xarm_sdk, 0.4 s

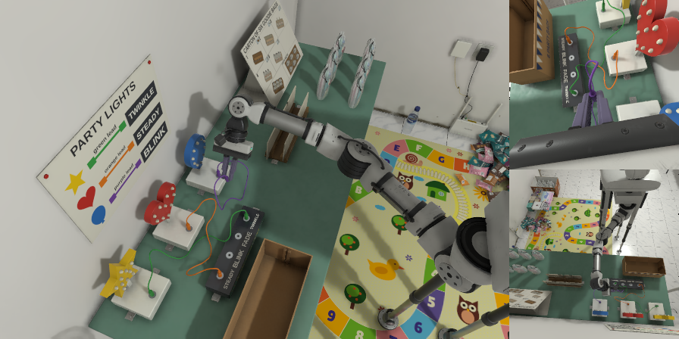R 889 -155 184, 5 56 -83, 100 -5 2, 12. Base. Camera 630 452 1105, 16 -57 -80, -96 -28 0
arm.set_servo_cartesian([889.0, -154.8, 184.5, 178.6, -34.1, 87.7])
arm.set_gripper_position(89)
base.move(0.0, 0.0, 0.0)

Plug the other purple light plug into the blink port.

arm.set_servo_cartesian([872.1, -59.6, 182.6, 179.2, -46.2, 74.7])
arm.set_gripper_position(0)
base.move(0.0, -0.1, 0.0)
